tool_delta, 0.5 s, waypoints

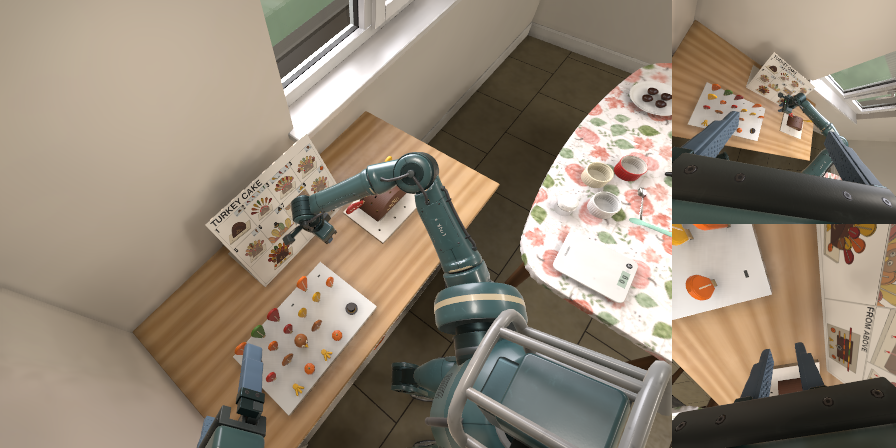R -115 980 492, 14 98 13, -75 2 66, 29. L -164 462 25, -20 63 75, 53 -57 63, 110. Base. Camera 1114, -7 88 48, 100 8 0

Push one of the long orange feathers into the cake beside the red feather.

R626463458499555495500 L500500500 B500500500
